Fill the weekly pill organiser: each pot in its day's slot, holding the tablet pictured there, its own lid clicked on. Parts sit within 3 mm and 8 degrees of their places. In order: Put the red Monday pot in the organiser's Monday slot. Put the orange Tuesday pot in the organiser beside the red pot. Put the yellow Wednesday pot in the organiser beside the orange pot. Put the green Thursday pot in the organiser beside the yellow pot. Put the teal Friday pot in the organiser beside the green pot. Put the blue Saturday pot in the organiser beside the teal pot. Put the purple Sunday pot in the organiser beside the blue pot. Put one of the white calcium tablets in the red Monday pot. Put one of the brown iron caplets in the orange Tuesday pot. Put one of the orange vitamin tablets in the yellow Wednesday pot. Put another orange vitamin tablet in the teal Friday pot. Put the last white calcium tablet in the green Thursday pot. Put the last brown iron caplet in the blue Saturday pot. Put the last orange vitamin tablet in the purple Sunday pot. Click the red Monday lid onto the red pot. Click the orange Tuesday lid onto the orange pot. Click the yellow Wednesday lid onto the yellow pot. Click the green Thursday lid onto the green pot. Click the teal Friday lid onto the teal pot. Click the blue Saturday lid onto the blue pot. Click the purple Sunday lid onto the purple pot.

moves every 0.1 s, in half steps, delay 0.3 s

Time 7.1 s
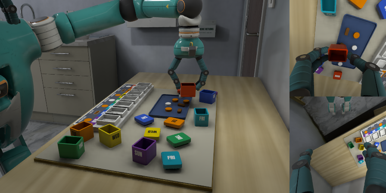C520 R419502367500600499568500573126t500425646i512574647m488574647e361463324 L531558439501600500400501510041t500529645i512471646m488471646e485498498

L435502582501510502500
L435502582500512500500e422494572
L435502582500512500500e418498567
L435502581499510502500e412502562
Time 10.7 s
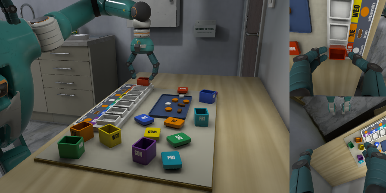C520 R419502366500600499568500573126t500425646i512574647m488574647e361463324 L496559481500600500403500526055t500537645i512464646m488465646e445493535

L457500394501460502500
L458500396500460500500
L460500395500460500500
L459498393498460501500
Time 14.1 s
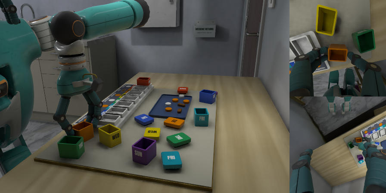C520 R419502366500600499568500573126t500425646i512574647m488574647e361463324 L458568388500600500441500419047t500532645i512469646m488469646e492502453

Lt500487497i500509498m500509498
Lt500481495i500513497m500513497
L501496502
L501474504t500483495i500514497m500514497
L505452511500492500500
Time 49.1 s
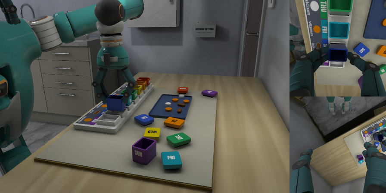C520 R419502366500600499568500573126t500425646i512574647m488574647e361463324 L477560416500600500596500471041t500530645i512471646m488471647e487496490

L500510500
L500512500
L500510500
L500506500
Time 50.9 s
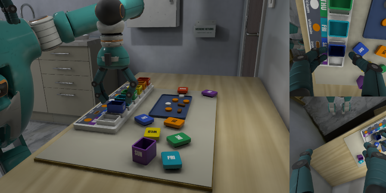C520 R419502367500600499568500573126t500425646i512574647m488574647e361462324 L478559414500600500597500477056t500537645i512464647m488464647e488496489

L535500410500434500500
L535498410499432498500
L537498409499432498500
L537500409500434500500
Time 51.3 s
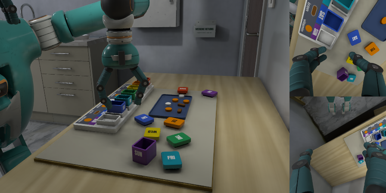C520 R419502366500600499568500573126t500425646i512574647m488574647e361462324 L485556396499600500597500523057t500538645i512463647m488464647e491495472

L535508410498434501500
L533514415498438499500
L525520438499454498500
L516524464499472498500
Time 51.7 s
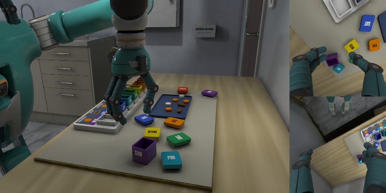C520 R419502366500600499568500573126t500425646i512574647m488574647e361462324 L493556376499600501575500567057t500538645i512463647m488464647e491497452

L508518485
hold
hold
L500500500
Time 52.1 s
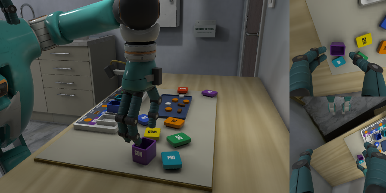C520 R419502366500600499568500573126t500425646i512574647m488574647e361462324 L498561365500600501551500586057t500538645i512463647m488464647e488500438

L500504500
L502518501
L502532501
L502534501
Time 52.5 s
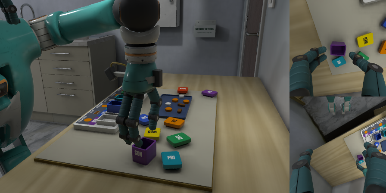C520 R419502366500600499568500573126t500425646i512574647m488574647e361462324 L498561364500600500552500586057t500538645i512463647m488464647e488500438

L500528500
L500516500
hold
L500500500
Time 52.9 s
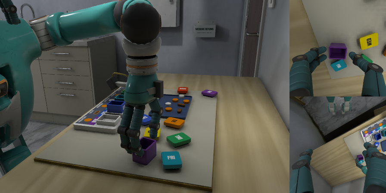C520 R419502366500600499568500573126t500425646i512574647m488574647e361462324 L498567365500600500552500586057t500538645i512463647m488464647e488503438

hold
Lt500496500i500504500m500504500
Lt500495500i500505500m500505500
Lt500495500i500505500m500505500
Lt500495500i500505500m500505500
Lt500495500i500505500m500505500
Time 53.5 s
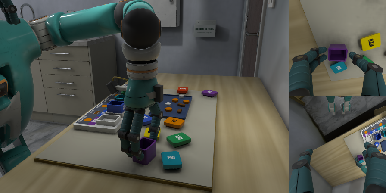C520 R419502366500600499568500573126t500425646i512574647m488574647e361462324 L498568365500600500552500586055t500536645i512465647m488465647e489504438

Lt500495500i500505500m500505500
Lt500499500i500501500m500501500
Lt500493498i500505499m500505499
L500500500500502500500t500486496i500510497m500510497
Lt500481494i500514496m500514496
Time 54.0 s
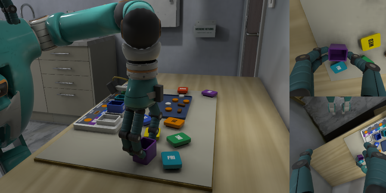C520 R419502366500600499568500573126t500425646i512574647m488574647e361462324 L498568365500600500552500586044t500531646i512470647m488470647e489504438

L498496501t500483495
L497476505500504500500t500482495m500514497e498478507
L491452513500512500500e499468517
L476448539500536500500
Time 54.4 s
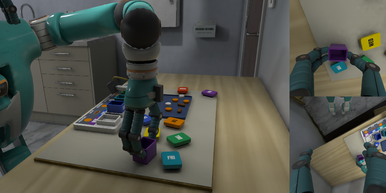C520 R419502366500600499568500573126t500425646i512574647m488574647e361462324 L498568365500600500552500585041t500530645i512471646m488471646e489504438

L459460563500562500500
L451478578500574500500
L449492578500576500500
L449500578502578501500
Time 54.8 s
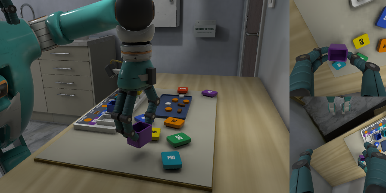C520 R419502366500600499568500573126t500425646i512574647m488574647e362463324 L494560370500600500567500574041t500529645i512471646m488471647e489499442

L449502578502578501500
L449504578502576501500
L452504575500574500500e495492566
L462506560500560500500
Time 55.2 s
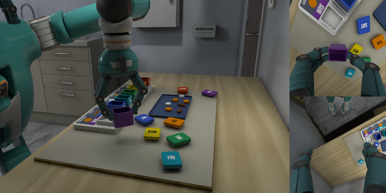C520 R419502366500600499568500573126t500425646i512574647m488574647e361463324 L483558387500600500597500525041t500529645i512471646m488471647e491497459

L473508542501540502500
L486506521502520501500
L495502506
hold
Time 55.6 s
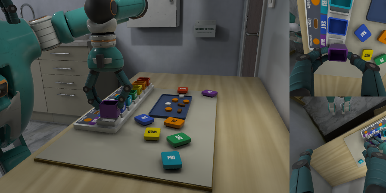C520 R419502367500600499568500573126t500425646i512574647m488574647e361463324 L474558402501600499597499477041t500529645i512471646m488471647e491496473

hold
hold
L500504500
L502508499
L502512499
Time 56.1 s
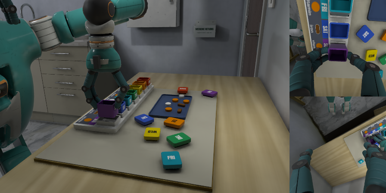C520 R419502366500600499568500573126t500425646i512574647m488574647e361463324 L473559403500600500596500472041t500529645i512471646m488471647e491496475

L500512500
L500512500
L500510500
L500512500
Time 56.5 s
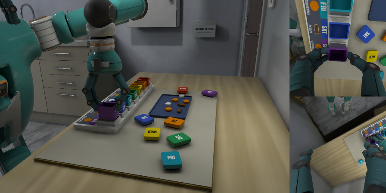C520 R419502366500600499568500573126t500425646i512574647m488574647e361463324 L473561403500600500596500472041t500529645i512471646m488471647e491497475

L500512500
L500510500
hold
hold
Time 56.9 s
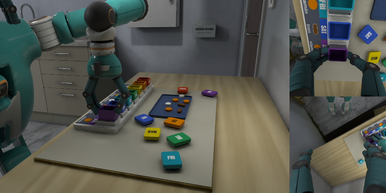C520 R419502366500600499568500573126t500425646i512574647m488574647e361463324 L473563403500600500596500472041t500529645i512471646m488471647e491497475

hold
Lt500485497i500511498m500512497
Lt500496501i500500502m500500502
Lt500520506i500481505m500484504
Lt500537503i500464503m500464502
Lt500543498i500465499m500459498
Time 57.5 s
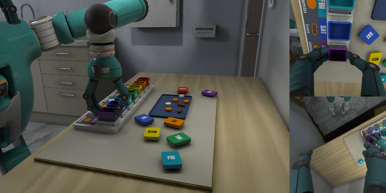C520 R419502366500600499568500573126t500425646i512574647m488574647e361463324 L473564403500600500596500472041t500530645i512471646m488471647e491498475

Li500476496
Li500485496m500485496
Lt500504498
Lt500502499
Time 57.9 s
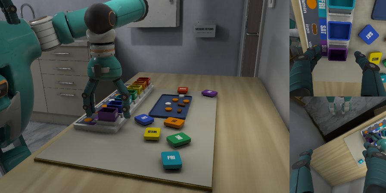C520 R419502366500600499568500573126t500425646i512574647m488574647e361463324 L473564403500600500596500472102t500561650i512441651m488441650e491498475

Lt500498500i500501500m500502500
L502486501500502500500t500490500i500511500m500511500
L506468505500504500500t500488500m500512500
L525462520500512500500t500489499i500510499m500511499
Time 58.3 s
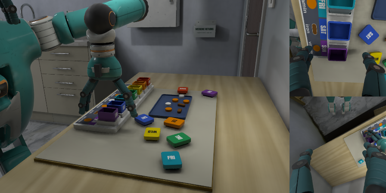C520 R419502366500600499568500573126t500425646i512574647m488574647e361463324 L473564403500600500596500472126t500574646i512427647m488427647e491498475

L548470540500522500500t500492499i500510499m500511499
L561484550500526500500t500494500i500510500m500512500
L564494554501528502500t500495500i500511500m500513500
L564498552500530500500t500495500i500512500m500513497
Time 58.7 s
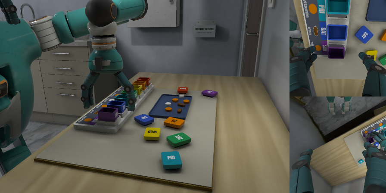C520 R419502366500600499568500573126t500425646i512574647m488574647e361463324 L475559405500600500595500468107t500563646i512438647m488439647e491496477

L566500551500530500500t500493500i500511497m500512493
L566500551500530500500t500492500i500512491m500513486
L564500552500530500500t500491500i500513485m500512487
L564500552499530498500t500491496i500512487m500511491
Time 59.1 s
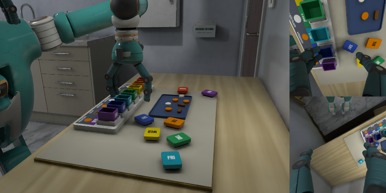C520 R419502366500600499568500573126t500425646i512574647m488574647e361463324 L489557416500600500586500449087t500556646i512451647m488453646e487497490

L564504552499530498500t500491492i500510491m500511496
L563510550500530500500t500491489i500510497m500510499
L561520548500530500500t500488487i500506499m500505499
L547542538501522498500t500489491i500505500m500505500
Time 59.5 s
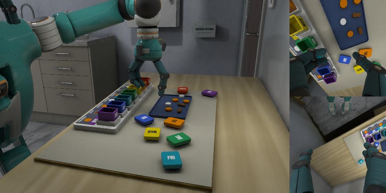C520 R419502366500600499568500573126t500425646i512574647m488574647e361463324 L503557427500600500573500432060t500546645i512467634m488469632e484497499

L530564522501514498500t500491495i500505500e501506502
L516564510t500494498m500502500e503504497
L505548503t500495500
L500528500t500496500i500499500
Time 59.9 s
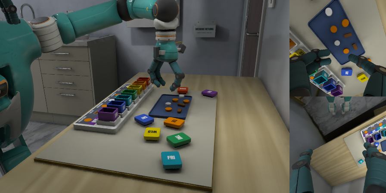C520 R419502366500600499568500573126t500425646i512574647m488574647e361463324 L515561437500600500558500419038t500532631i512476630m488478630e482498503

Lt500495499i500501499m500502499
Lt500496500i500501500m500501500
Lt500497499i500504499m500503499
L500500500t500499501i500500501m500499501
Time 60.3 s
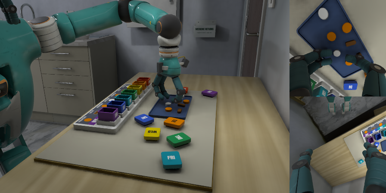C520 R419502366500600499568500573126t500425646i512574647m488574647e361462324 L517572438500600500556500417028t500525629i512480630m488480631e483499502

L498508501
L499520502
L499524502m500499500
L500520500
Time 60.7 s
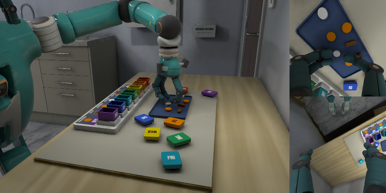C520 R419502366500600499568500573126t500425646i512574647m488574647e361462324 L517572438500600500556500417023t500521629i512481630m488481630e483499502

L500512500
hold
hold
L500500500t500497500i500502500m500502500
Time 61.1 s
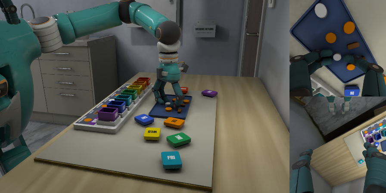C520 R419502366500600499568500573126t500425646i512574647m488574647e361462324 L517576438500600500556500417024t500521630i512480630m488480630e483500502

L500496500t500495500i500505500m500505500
L500496500
L500496500t500496500i500505500m500505500
Lt500497500i500505500m500505500
Lt500497500i500505500m500505500
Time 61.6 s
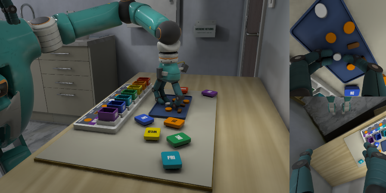C520 R419502366500600499568500573126t500425646i512574647m488574647e361463324 L517576439500600500556500417020t500519630i512482630m488482630e483500502

Lt500497500i500505500m500505500
L500496500t500500499i500500499m500500499
L500484500t500498498i500501499m500501499
L499466502t500496497i500503498m500503498
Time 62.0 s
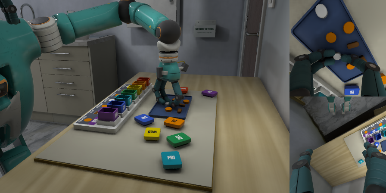C520 R419502366500600499568500573126t500425646i512574647m488574647e361462324 L517576439500600500556500417011t500515630i512487631m488487631e483500502

L494444514t500496497i500504498
L486430529t500495498i500505498m500505498
L475444554
L466466573
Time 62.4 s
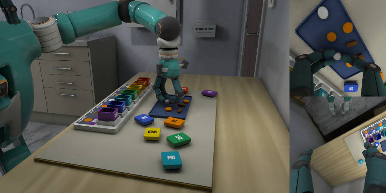C520 R419502366500600499568500573126t500425646i512574647m488574647e361462324 L517572439500600500556500417011t500515629i512487631m488487631e483499503

L461486585
L460496588
L460500588e426492566
L460502588e424498561
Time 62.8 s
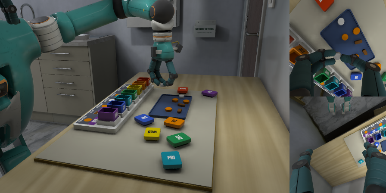C520 R419502366500600499568500573126t500425646i512574647m488574647e361462324 L512560449501600500556500417010t500515629i512487631m488487631e475495513

L460504588499500502500
L461508585
L470512566
L479514542
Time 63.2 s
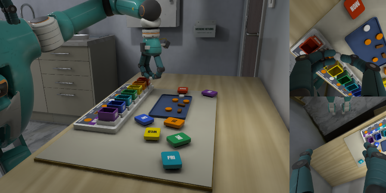C520 R419502366500600499568500573126t500425646i512574647m488574647e361463324 L503560468501600500556500417010t500515629i512487631m488487631e459493527

L491510519
hold
hold
hold
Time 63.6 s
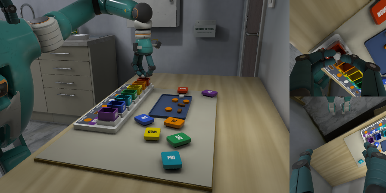C520 R419502367500600499568500573126t500425646i512574647m488574647e361463324 L497562482500600500556500417010t500515629i512487631m488487631e445491535

Lt500498499i500503498m500503498
L500502500t500499500i500501500m500501500
Lt500502500i500498500m500498500
L500498500t500503500i500497500m500497500
L500492500t500505500i500495500m500495500
L501490498500498500500i500495500m500495500
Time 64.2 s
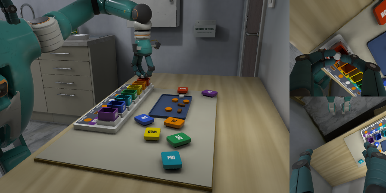C520 R419502366500600499568500573126t500425646i512574647m488574647e361463324 L496562483500600500556500417010t500515629i512487631m488487631e445491535

L511494482500482500500
L524498461500464500500e542506481
L539500442500446500500e563508468
L549500429500432500500e576506456
